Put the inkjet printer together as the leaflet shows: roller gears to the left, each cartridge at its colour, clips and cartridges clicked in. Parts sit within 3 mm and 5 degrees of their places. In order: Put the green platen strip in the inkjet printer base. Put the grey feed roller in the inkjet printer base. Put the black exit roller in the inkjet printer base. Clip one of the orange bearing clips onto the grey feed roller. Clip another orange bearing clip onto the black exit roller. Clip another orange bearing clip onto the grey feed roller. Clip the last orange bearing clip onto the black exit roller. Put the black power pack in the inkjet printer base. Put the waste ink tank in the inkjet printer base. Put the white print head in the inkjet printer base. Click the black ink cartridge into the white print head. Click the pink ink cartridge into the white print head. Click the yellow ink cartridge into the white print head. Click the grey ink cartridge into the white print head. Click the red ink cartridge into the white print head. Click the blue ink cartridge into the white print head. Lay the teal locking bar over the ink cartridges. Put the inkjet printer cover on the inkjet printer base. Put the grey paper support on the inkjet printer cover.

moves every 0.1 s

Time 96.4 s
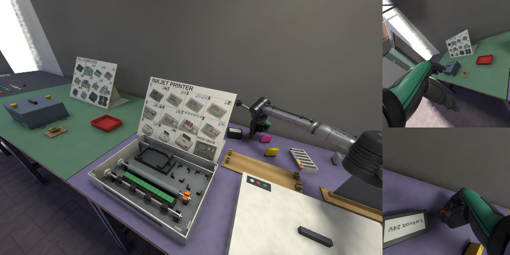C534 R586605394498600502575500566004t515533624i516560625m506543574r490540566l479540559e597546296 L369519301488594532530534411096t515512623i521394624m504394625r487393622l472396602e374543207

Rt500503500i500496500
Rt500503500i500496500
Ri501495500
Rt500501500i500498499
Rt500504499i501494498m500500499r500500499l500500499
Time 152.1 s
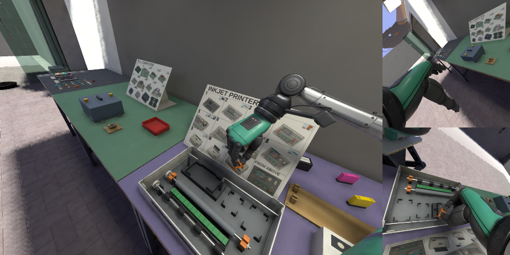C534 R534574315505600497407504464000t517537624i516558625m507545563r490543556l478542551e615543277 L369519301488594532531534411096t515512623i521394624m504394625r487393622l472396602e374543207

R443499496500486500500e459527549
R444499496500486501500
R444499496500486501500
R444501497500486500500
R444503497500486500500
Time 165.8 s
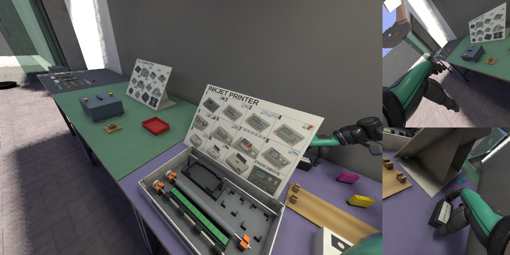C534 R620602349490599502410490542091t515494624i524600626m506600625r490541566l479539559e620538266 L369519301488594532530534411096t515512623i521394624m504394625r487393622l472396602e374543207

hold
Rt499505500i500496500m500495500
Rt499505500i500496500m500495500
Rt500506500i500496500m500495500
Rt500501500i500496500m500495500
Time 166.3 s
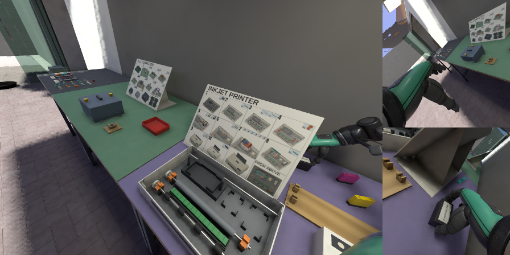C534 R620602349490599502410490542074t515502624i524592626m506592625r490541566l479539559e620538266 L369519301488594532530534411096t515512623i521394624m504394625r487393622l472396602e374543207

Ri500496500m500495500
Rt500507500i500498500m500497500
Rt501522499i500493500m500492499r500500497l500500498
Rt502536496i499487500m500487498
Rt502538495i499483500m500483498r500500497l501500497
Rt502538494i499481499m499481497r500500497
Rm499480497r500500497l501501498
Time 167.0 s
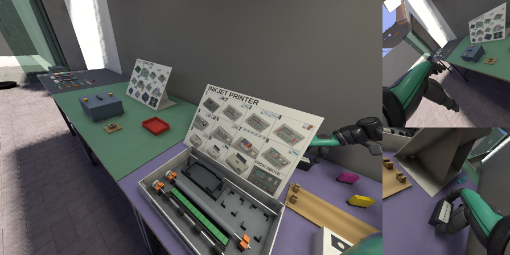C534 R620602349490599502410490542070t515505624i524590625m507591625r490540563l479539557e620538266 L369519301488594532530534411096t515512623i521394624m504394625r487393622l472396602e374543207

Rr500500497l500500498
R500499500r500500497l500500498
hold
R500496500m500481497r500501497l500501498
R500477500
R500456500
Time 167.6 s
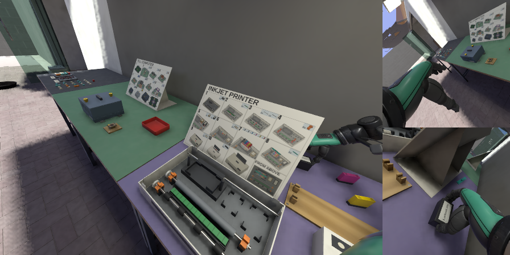C534 R620599349490599502410490542070t515505624i524590625m507590625r490541558l479540553e620537265 L369519301488594531530534411096t515512623i521394624m504394625r487393622l472396602e374543207

R500444499r499501498l500501498
R500443499
R500443499
R500447500
R500457500
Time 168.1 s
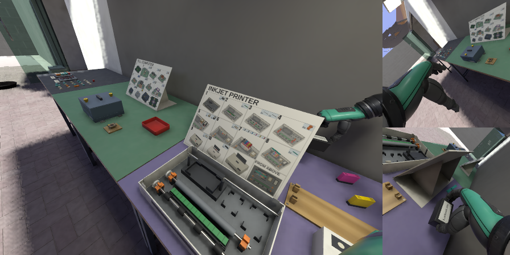C534 R620571349490599503410490542070t515505624i524590625m507590625r490542556l478541551e621534264 L369519301488594532530534411096t515512623i521394624m504394625r487393622l472396602e374543207

R500469500
R500483500
hold
hold
hold
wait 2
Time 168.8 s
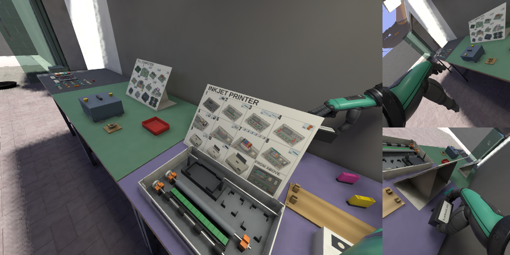C534 R620563349490599502410490542070t515505624i524590625m507590625r490542556l478541551e620535266 L369519301488594532530534411096t515512623i521394624m504394625r487393622l472396602e374543207

R499498500
hold
hold
hold
B497500497
B489502487
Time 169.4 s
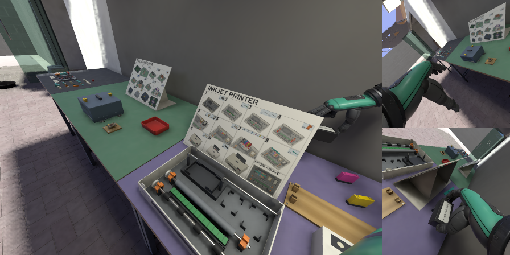C534 R620563349490599502410490542070t515505624i524590625m507590625r490542556l478541551e620535266 L369519301488594531530534411096t515512623i521394624m504394625r487393622l472396602e374543207

B478504472
B467506457
R502495495t504538494m499481497r500501500l500501500 B457508445
B449510435
B444512428
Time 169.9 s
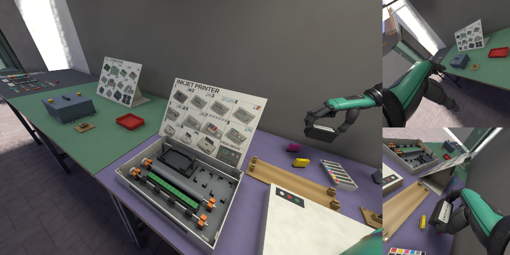C534 R620563349490599502410490542070t516505625i524590625m506590625r490542556l478542551e617535272 L369519301488594531530534411096t515512623i521394624m504394625r487393622l472396602e373543207

R499497499501501500500 B441513424
R499497499 B441513424
B444511427
B449510434
B457508444
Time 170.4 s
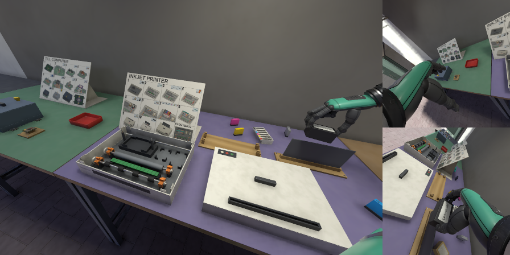C534 R620563350490599503410489543070t516505625i524590625m506590625r490543556l478542551e618535271 L369518301488594532530534411096t515512623i521394624m504394625r487393622l472396602e373544208

B466506457
Rt501538493 B478504471
B489502487
hold
hold
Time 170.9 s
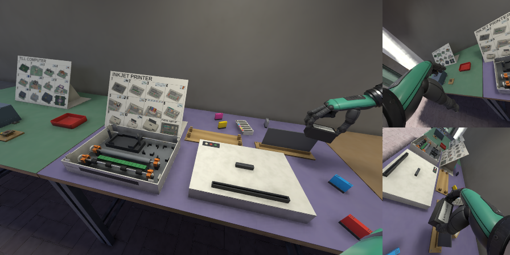C534 R620563350490599503410489543070t516505624i524590625m506590625r490543556l478542551e620535266 L369519301488594532531534411096t515512623i521394624m504394625r487393622l472396602e374544208

hold
hold
hold
hold
hold
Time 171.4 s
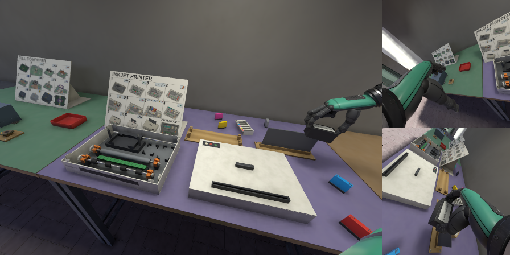C534 R620563349490599503410490543070t515505624i524590625m506590625r490543556l478542551e620535266 L369519301488594532530534411096t515512623i521394624m504394625r487393622l472396602e374543208

R477498502500506500500
R454497503500511500500
R441497500500514500500
R440497501501514500500
R440498502501514501500
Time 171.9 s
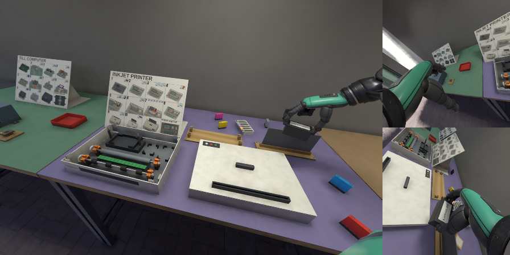C534 R596563351492600505420491560070t515505624i524590625m506590625r490543556l478542551e623527255 L369519301488594532531534411096t515512623i521394624m504394625r487393622l472396602e374543208

R440499503500514501500
R441498503500514501500
R440497503501514501500
R440497502501514501500
R439497502501514501500
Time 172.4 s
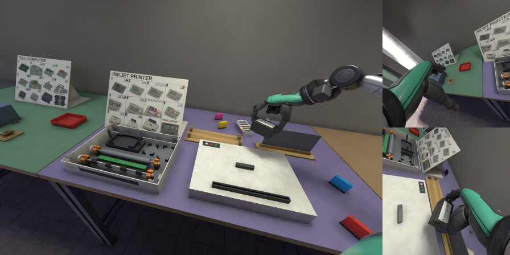C534 R566563352493600506438491578070t515505624i524590625m506590625r490543556l478542551e622524255 L369519301488594532530534411096t515512623i521394624m504394625r487393622l472396602e374543208

R439498503500514501500
R440498503500514501500
R441498503501514501500e481565553
R442497503501515501500e467570558
R440496504501515500500
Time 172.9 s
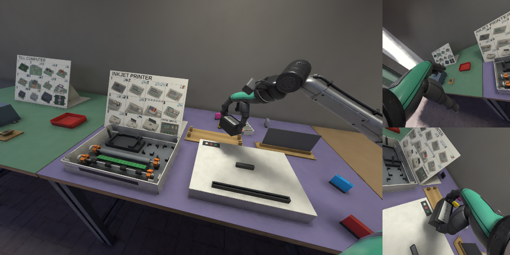C534 R536563353493600508459490591070t515505624i524590625m506590625r490543556l478542551e614547278 L369519301488594531530534411096t515512623i521394624m504394625r487393622l472396602e374544207

R439497503501514500500
R439498502501514500500e446520547
R440498501500514499500e444509541
R440499501500514499500e441505536
R441502501501513500500e440503529
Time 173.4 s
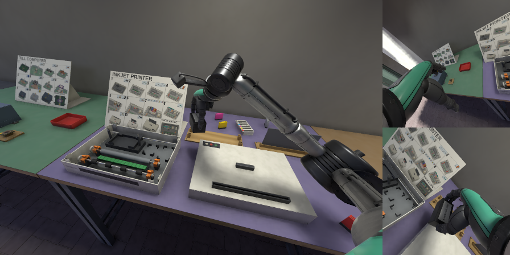C534 R508563355496600509481491598070t515505624i524590625m506590625r490543556l478542551e585559302 L369519301488594532530534411096t515512623i521394624m504394625r487393622l472396602e374543207

R443510502501513500500e443504521
R446518502500514500500e445505514
R452529501500514500500e452509507
R461539501500514500500e461514502
R472547501501514500500e471519497
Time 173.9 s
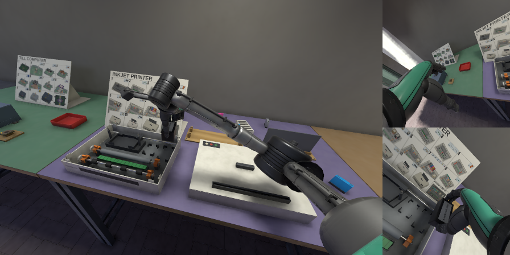C534 R480578356499600510509491599070t515505624i524590625m506590625r490543556l478542551e558562309 L369519301488594532531534411096t515512623i521394624m504394625r487393622l472396602e374543207

R482551501501513500500e480521494
R491543500500510500500e490518493
R497530499500506501500
R500514500
hold
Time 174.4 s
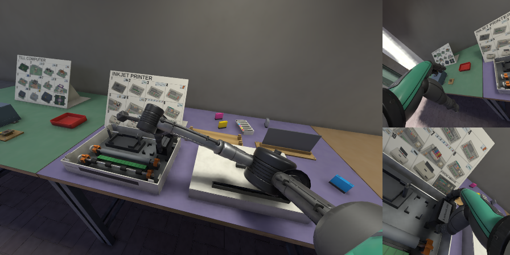C534 R477594356499599510521490597070t515505624i524590625m506590625r490543556l478542551e552569306 L369519301488594532530534411096t515512623i521394624m504394625r487393622l472396602e374543207

R501499500
hold
Rt501537494i498481500m500481497
hold
R501498499
R502498499
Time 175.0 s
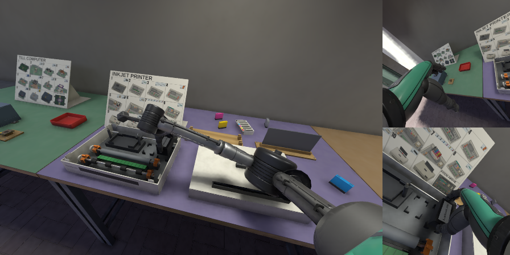C534 R477594356499599510521490597070t515505624i523590626m506590625r490543556l478542551e552569306 L369519301488594532530534411096t515512623i521394624m504394625r487393622l472396602e374543207

hold
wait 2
R500500499
R500502498499501500500
R501503498
R501504498499501501500
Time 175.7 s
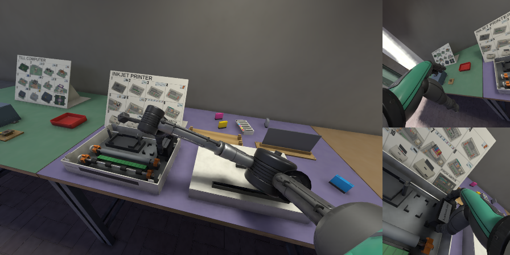C534 R477596356500600509522491597070t515505624i523590626m506590625r490543556l478542551e552570306 L369519301488594532530534411096t515512623i521394624m504394625r487393622l472396602e374543207

R501504499
R500504499
R500504500
R500504500
R500504500
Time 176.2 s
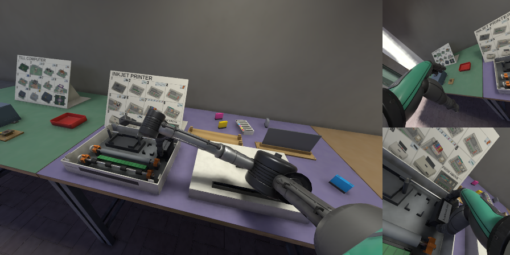C534 R477599355499600509523492597070t515505624i523590626m507590625r490543556l478542551e553571305 L369519301488594532530534411096t515512623i521394624m504394625r487393622l472396602e374543207

R500505500
R501504500
R501504499
R500502499
Rt502536494i499482499m500482497
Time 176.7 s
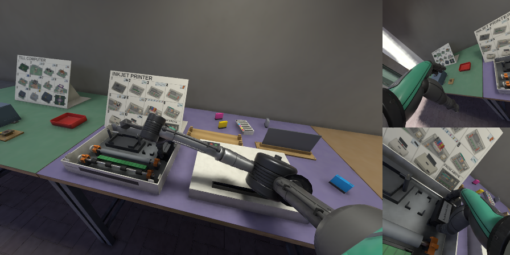C534 R477601356499600509523492597070t514505624i523590626m507590625r490543556l478542551e553573304 L369519301488594532530534411096t515512623i521394624m504394625r487393622l472396602e374543208

R500501500t501517499i500491500m500491499
Rt500499500i499500500m500500501
Rt500499500i500501500m500501500
Rt500499500i500502500m500502500
Rt500499500i500502500m500502500
Rt500498500i500503500m500504500
Rt501491500i500508500m500510500r500498503l500500502
